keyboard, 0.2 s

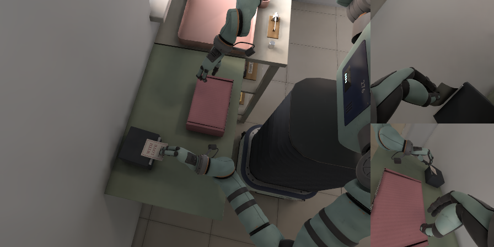R 74 684 443, 0 100 0, -82 0 -58, 26, tips 13 20 104, 18 58 105, 4 59 105. L -82 723 178, -87 44 21, 43 90 -11, 0, tips 13 -36 104, 17 -45 105, 4 -45 105. Base. Camera 819, -1 93 36, 100 2 0

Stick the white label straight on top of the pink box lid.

R> x1 L> d7 r11 s2
